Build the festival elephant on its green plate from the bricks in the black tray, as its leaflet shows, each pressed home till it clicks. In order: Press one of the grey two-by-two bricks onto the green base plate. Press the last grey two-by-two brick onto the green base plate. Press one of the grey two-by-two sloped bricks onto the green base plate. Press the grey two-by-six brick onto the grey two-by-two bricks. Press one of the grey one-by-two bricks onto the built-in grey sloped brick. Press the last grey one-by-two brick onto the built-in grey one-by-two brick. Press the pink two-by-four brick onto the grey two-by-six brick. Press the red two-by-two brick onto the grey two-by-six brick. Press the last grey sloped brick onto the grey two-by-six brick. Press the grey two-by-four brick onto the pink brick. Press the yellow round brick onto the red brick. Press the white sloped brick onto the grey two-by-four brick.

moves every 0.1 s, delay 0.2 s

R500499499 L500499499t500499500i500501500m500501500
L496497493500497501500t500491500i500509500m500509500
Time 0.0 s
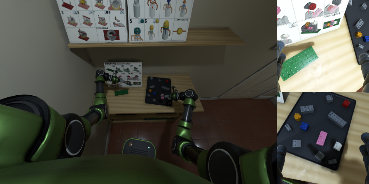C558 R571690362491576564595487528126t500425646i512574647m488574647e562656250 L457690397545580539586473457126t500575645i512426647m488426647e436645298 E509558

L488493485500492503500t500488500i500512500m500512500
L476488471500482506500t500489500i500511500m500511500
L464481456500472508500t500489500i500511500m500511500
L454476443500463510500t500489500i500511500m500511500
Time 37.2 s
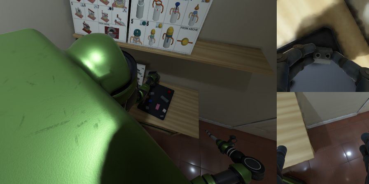C560 R645689263543576549584487447126t500425646i512574647m488574647e555656196 L544729415493599511584500554026t500521644i512479647m488479646e498646324 E558559

hold
hold
hold
L493496493500503500500
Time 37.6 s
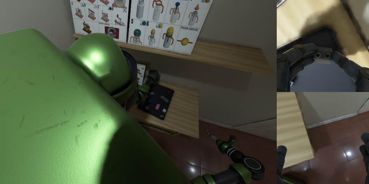C560 R645689263543576549584487447126t500425646i512574647m488574647e555656196 L544726415493599510584501554026t500521644i512479647m488479646e498647324 E558559

L485493485500506500500
L468491469499513500500
L453490454499520500500
L441491443498526501500
L435492438497529502500
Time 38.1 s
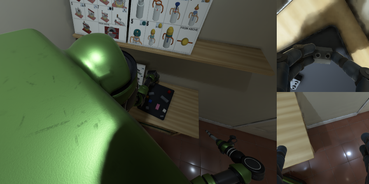C560 R645689263542576549584487447126t500425646i512574647m488574647e555656196 L538724409493599511588501547026t500521644i512479647m488479646e492652314 E558559

L434491437497530502500
L434489436498530501500
L435488435499530500500
L436489435500529499500
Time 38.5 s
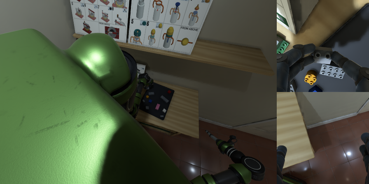C559 R645689263543576549584487447126t500425646i512574647m488574647e556656197 L519722390495599510598503518026t500521644i512479647m488479646e482657296 E558559

L435500440501528499500
L437513448501525500500
L447523461501520501500
L461525473500514501500
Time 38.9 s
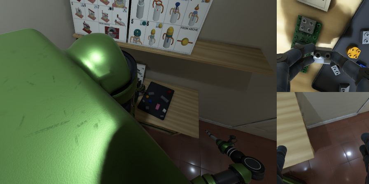C559 R645689263542576549584487447126t500425646i512574647m488574647e556656197 L501719373499599512599502490026t500521644i512479647m488479646e480658282 E558559

L477518485500509501500
L488510493
L495504497
hold
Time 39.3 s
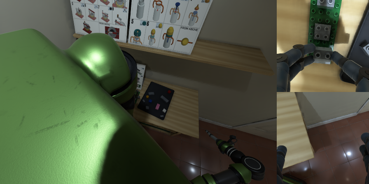C559 R645689263542576549584487447126t500425646i512574647m488574647e556656197 L487726363502599513596502471026t500521644i512479647m488479646e481657276 E558559

hold
hold
L499505500
L499510500
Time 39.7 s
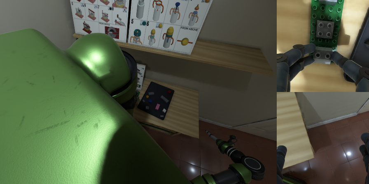C559 R645689263543576549584487447126t500425646i512574647m488574647e556656197 L486727362501599513595503470026t500521644i512479647m488479646e481657276 E558559

L499514499
L499514499
L499511499
L499509500
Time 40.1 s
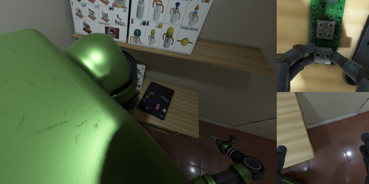C559 R645689263543576549584487447126t500425646i512574647m488574647e556656197 L486730362501599513595503470026t500521644i512479647m488479646e481657277 E558559

L499510499
L499512500
L499513499
L499514499i500519493m500517494
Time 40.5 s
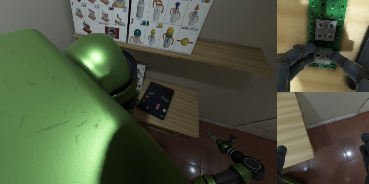C559 R645689263543576549584487447126t500425646i512574647m488574647e556656197 L486733362501599513595503470026t500521644i512479647m488479646e481657278 E558559

Lt500477490m500518494
L499513499t500475489i500521492m500519494
Lt500474489i500522492m500520494
hold
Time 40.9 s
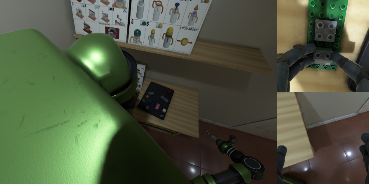C559 R645690264542576549584488447126t500425646i512574647m488574647e556656198 L486734364501599514595503470025t500521644i512479646m488479645e481658280 E558559

Lt500474489i500523491
hold
L499513498501500500500
L499515498504500499500
L498516497506500498500
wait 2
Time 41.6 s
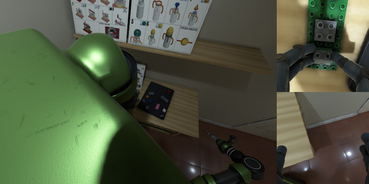C559 R645690264542576549584488447126t500425646i512574647m488574647e556656198 L486734364502599516595503470025t500521643i512479646m488479645e481657278 E558559

hold
hold
L499508499
L499501499500500500500t500480492i500517494m500515496
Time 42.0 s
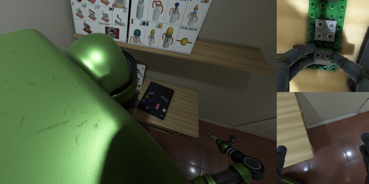C559 R645690264542576549584488447126t500425646i512574647m488574647e556656199 L486734364503598519595503470025t500521643i512479646m488479644e481657277 E558559

L499500499t500493498i500506498m500505499
Lt500501500i500499500m500499500
L499500499t500502500i500498500m500498500
hold
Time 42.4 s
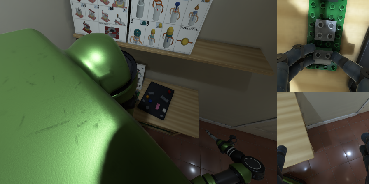C559 R645689263542576549584487447126t500425646i512574647m488574647e556656197 L486734362503598519595503470026t500522644i512478647m488479644e481657275 E558559

hold
L499499499t500502500i500497500m500497501
L499494500m500497501
L500487500501501500500t500504500i500496500m500494501
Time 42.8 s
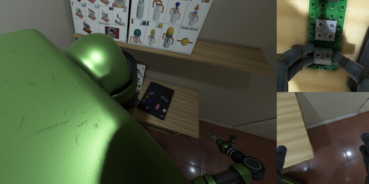C559 R645689263543576549584487447126t500425646i512574647m488574647e556656197 L486734362503598519595503470031t500524644i512476647m488477644e481657275 E558559

L503478500503506501500t500504501i500494500m500495501
L507473499506514503500t500505501m500496501
L515475499511528505500m500497501
L523481500516541507500t500503501
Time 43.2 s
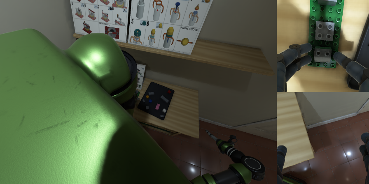C559 R645689263543576549584487447126t500425646i512574647m488574647e556656197 L487728362503598521593505465041t500529644i512471647m488472646e482657273 E558559

L529486500520550508500
L533489499522555508500
L535490498522557507500m500499500
L536491497521558506500
